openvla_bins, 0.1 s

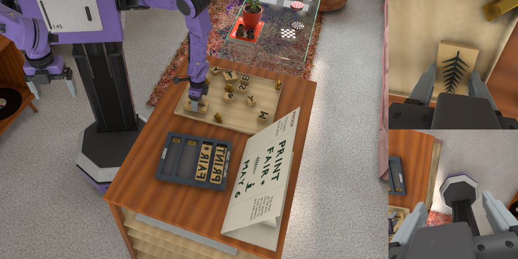R -409 -109 1017, -1 61 79, -100 6 -6, 94. L 11 -115 1506, -1 61 79, -28 76 -59, 55. Base. Camera 1156, 1 -61 -79

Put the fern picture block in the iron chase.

128 128 128 128 128 128 255 128 124 119 128 130 130 123 128 128 128
